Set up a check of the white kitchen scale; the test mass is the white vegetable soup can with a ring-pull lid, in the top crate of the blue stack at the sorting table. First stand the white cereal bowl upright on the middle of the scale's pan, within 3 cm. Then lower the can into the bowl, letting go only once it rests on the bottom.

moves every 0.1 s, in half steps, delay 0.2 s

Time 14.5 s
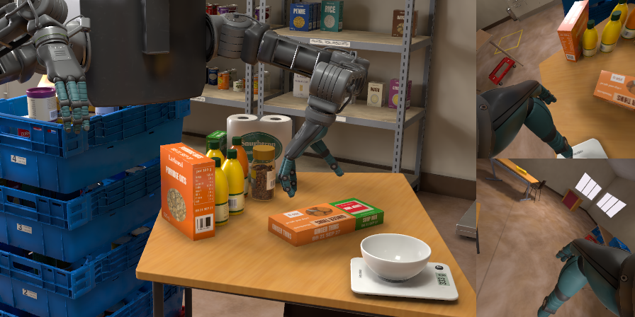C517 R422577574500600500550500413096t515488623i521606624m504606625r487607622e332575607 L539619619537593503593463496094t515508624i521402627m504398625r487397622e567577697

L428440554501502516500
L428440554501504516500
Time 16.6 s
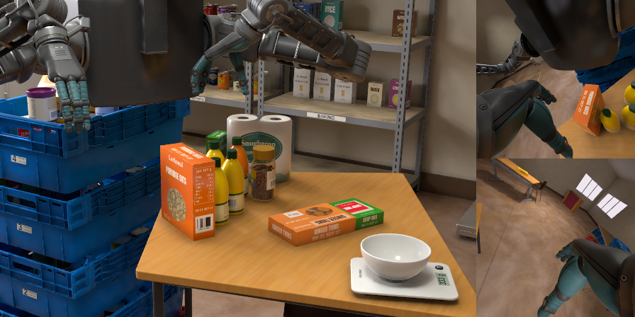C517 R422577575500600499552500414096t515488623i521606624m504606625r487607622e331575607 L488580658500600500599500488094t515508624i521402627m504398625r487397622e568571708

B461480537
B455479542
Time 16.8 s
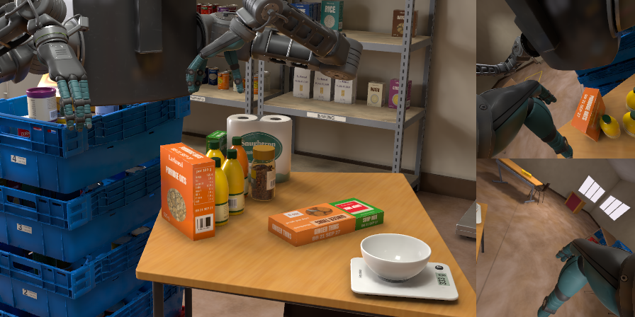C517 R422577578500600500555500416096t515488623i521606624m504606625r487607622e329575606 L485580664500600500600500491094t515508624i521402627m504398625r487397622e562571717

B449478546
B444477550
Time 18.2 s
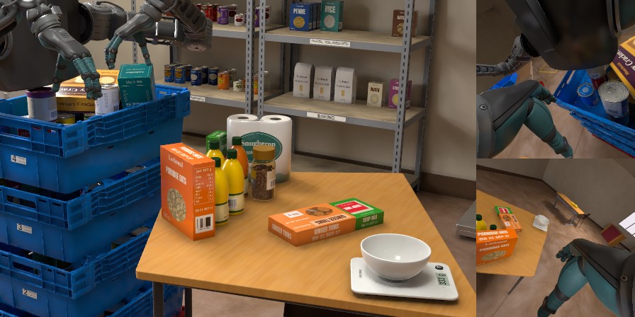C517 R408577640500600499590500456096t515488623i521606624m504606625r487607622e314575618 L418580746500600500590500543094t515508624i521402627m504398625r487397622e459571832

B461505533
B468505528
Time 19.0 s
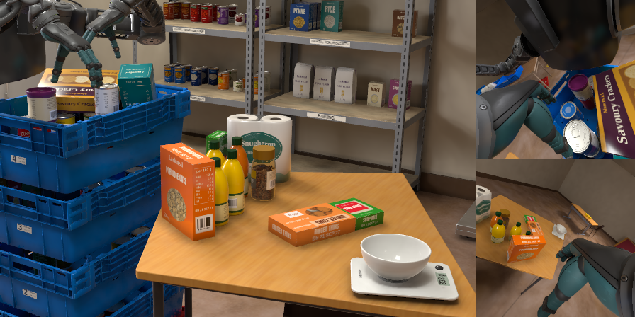C517 R402577667500600499596500471096t515488623i521606624m504606625r487607622e314575628 L395580773500600500582500558094t515508624i521402627m504398625r487397622e420571863

hold
hold
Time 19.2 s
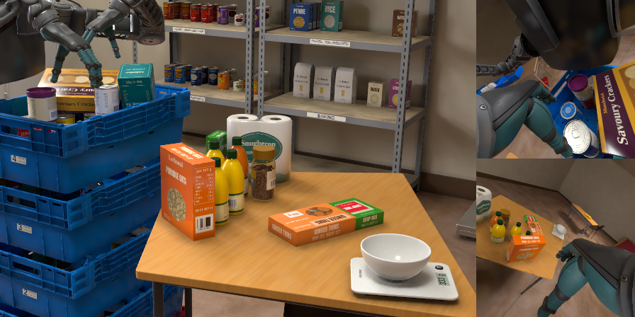C517 R402577666500600499596500471096t515488623i521606624m504606625r487607622e313575628 L395580772500600500582500558094t515508624i521402627m504398625r487397622e420571863

hold
hold
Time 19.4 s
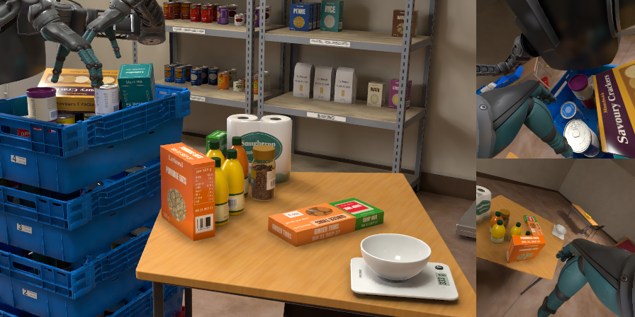C517 R402577666500600499596500471096t515488623i521606624m504606625r487607622e313575628 L395580772500600500582500558094t515508624i521402627m504398625r487397622e421571863

L504520504
L507542508
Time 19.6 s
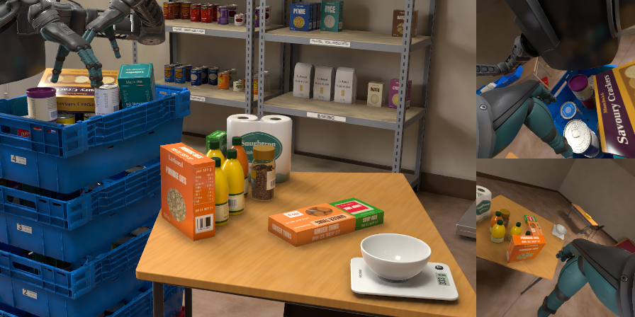C517 R402577666500600499596500471096t515488623i521606624m504606625r487607622e313575628 L395580772500600500582500558094t515508624i521402627m504398625r487397622e421571863

L509560511
L509570513
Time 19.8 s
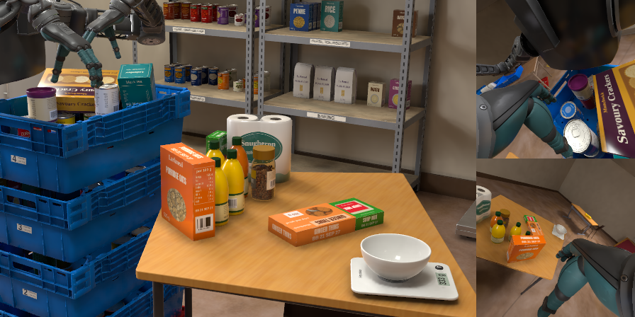C517 R402577666500600499596500471096t515488623i521606624m504606625r487607622e313575628 L395581773500600500582500558094t515508624i521402627m504398625r487397622e420572864

L507570510500502500500
L504566506
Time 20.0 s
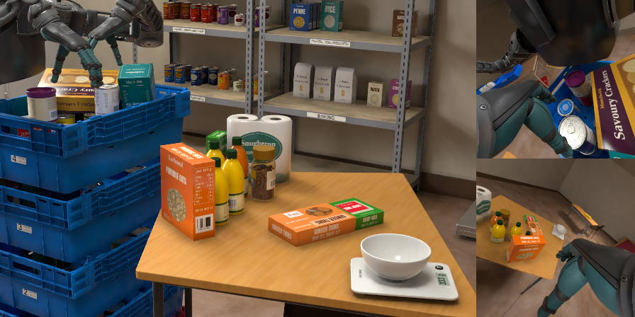C517 R402577666500600499596500471096t515488623i521606624m504606625r487607622e313575628 L396588774500600500582500558094t515508624i521402627m504398625r487397622e418575866

L502562502
L500558500
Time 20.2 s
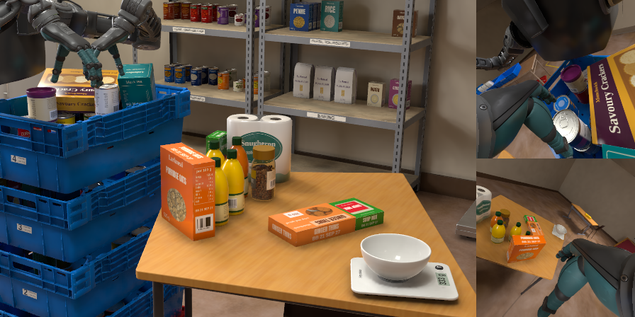C517 R402577666500600499596500471096t515488623i521606624m504606625r487607622e313575628 L397595775500600500582500557094t515508624i521402627m504398625r487397622e416578869

L500546500
L500532500e494502504
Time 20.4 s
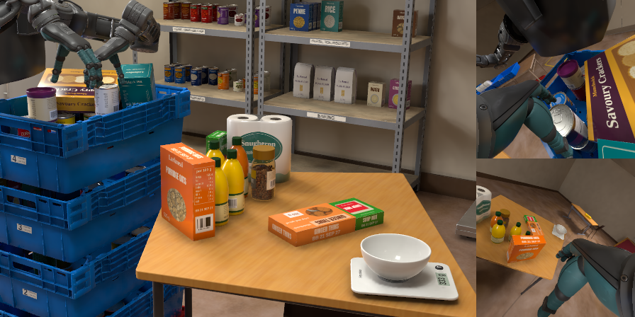C517 R402577666500600499596500471096t515488623i521606624m504606625r487607622e313575628 L397602775500600500582500557094t515508624i521402627m504398625r487397622e414580871

L500518500
hold
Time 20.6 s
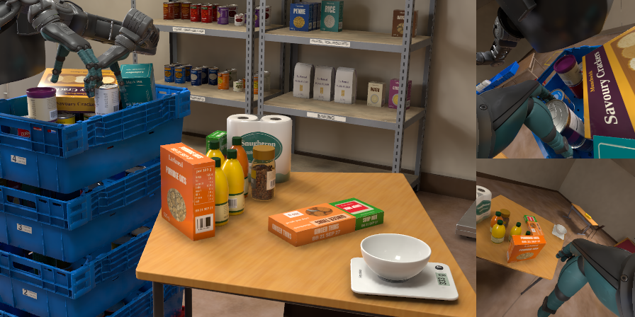C517 R402577666500600499596500471096t515488623i521606624m504606625r487607622e313575628 L397607775500600500582500557094t515508624i521402627m504398625r487397622e413582871

Li500495499
Li500494498
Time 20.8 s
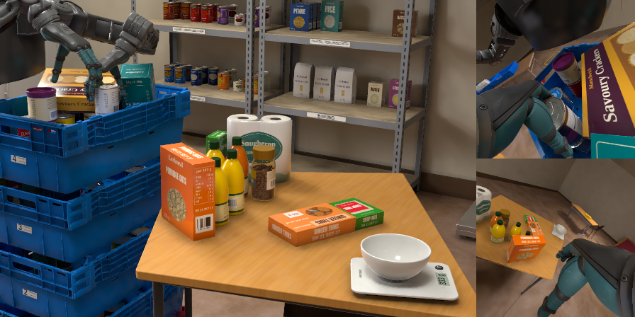C517 R402577666500600499596500471096t515488623i521606624m504606625r487607622e313575628 L397609775500600500582500557094t515508624i521402627m504398625r487397622e412582872

Lt500495500i500499499m500505500r500504500
Li500504500
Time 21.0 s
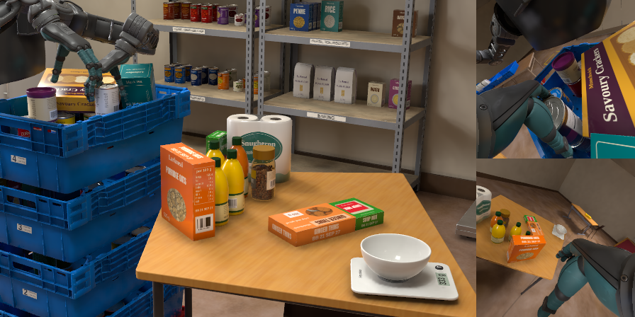C517 R402577666500600499596500471096t515488623i521606624m504606625r487607622e313575628 L397610775500600500582500557094t515508624i521401626m504398625r487397622e412582872

Lt500495500i500506500r500504500
Lt500496500i500505500m500505500r500504500
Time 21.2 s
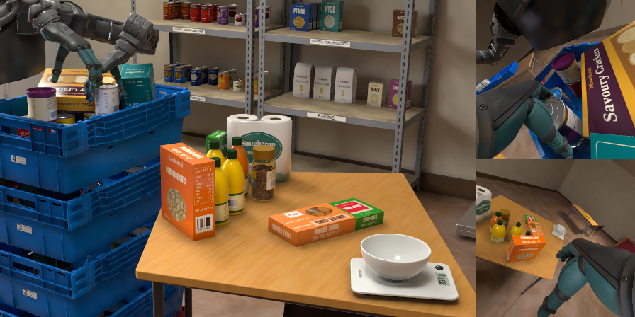C517 R402577666500600499596500471096t515488623i521606624m504606625r487607622e313575628 L397610775500600500582500557094t515507624i521398625m504398625r487398622e412582872

Lt500495500i500504500m500505500r500504500
Lt500495500i500505500m500505500r500504500
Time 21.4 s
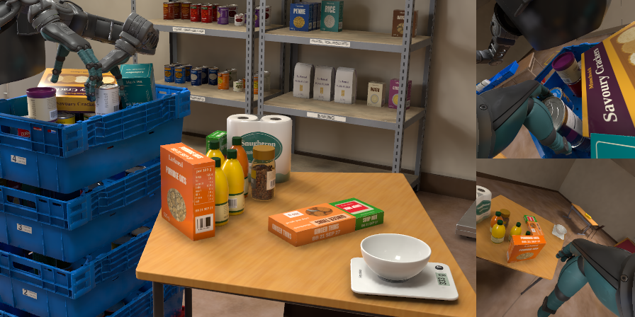C517 R402577666500600499596500471096t515488623i521606624m504606625r487607622e313575628 L397609775500600500582500557086t515503624i521403626m504402625r487401622e412582872

Lt500495500i500505500m500505500r500504500
Lt500495500i500504500m500505500r500504500
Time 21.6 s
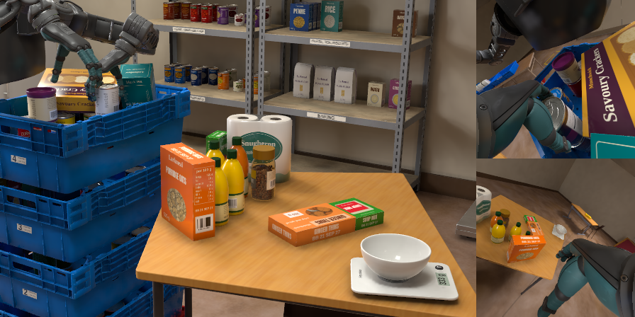C517 R402577666500600499596500471096t515488623i521606624m504606625r487607622e313575628 L397609775500600500582500557081t515501624i521405625m504405625r487404622e412582872

Lt500495500i500505500m500505500r500504500
Lt500495500i500505500m500505500r500504500
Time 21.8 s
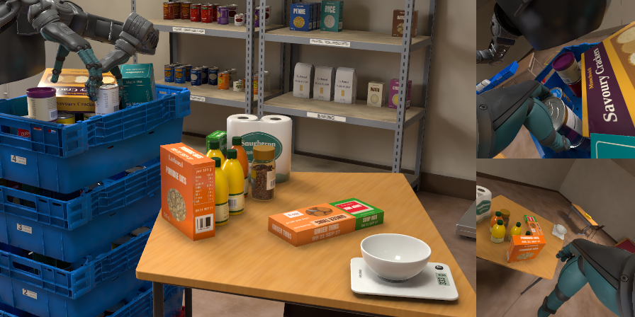C517 R402577666500600499596500471096t515488623i521606624m504606625r487607622e313575628 L397609775500600500582500557074t515498624i521409625m504408625r487406622e412582872

Lt500495500i500505500m500505500r500505500
Lt500501500i500500499m500505500r500505500
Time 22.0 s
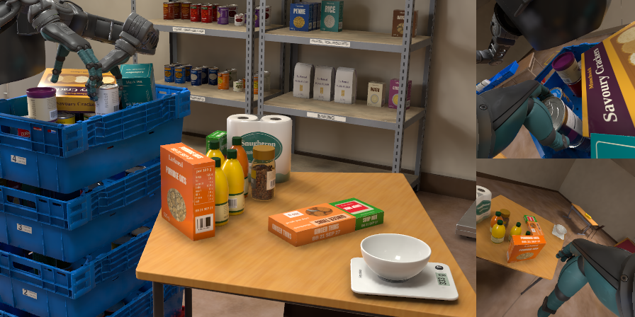C517 R402577666500600499596500471096t515488623i521606624m504606625r487607622e313575628 L397609775500600500582500557069t515495624i521411625m504411625r487409622e412582872

Lt501480499i500511500m500505499r500507500
Lt503458492i499522498m500511498
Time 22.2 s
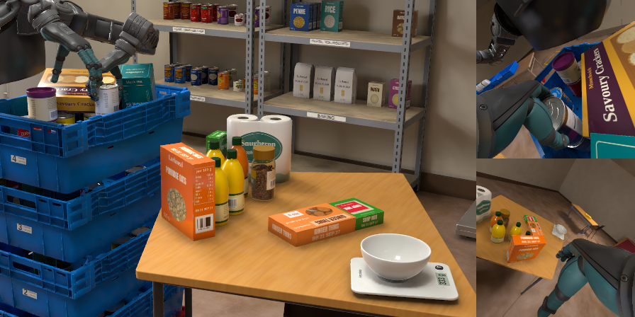C517 R402577666500600499596500471096t515488623i521606624m504606625r487607622e313575628 L397609775500600500582500557066t515494624i521413625m504413626r487411622e412582872

L502496500t505443481i499532495m500516497
L500482500i499532494m500517496
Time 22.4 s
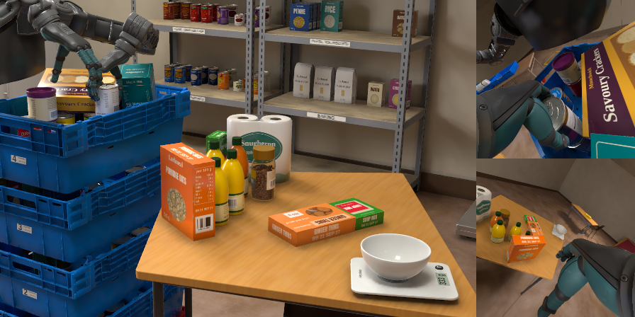C517 R402577666500600499596500471096t515488623i521606624m504606625r487607622e313575628 L397609775500600500582500557064t515494624i521414625m504414626r487415622e412582872

L500464500t505445479i499536492m501521495r500503500
L502446500t504447480m501522495r500509499
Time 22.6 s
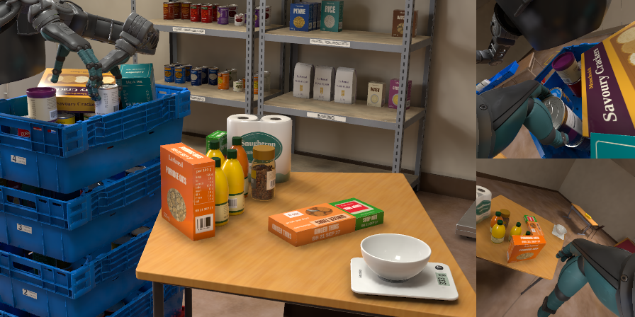C517 R402577666500600499596500471096t515488623i521606624m504606625r487607622e313575628 L397609775500600500582500557061t516490625i521414625m504413625r487418622e412582872

L502432500
L500418498
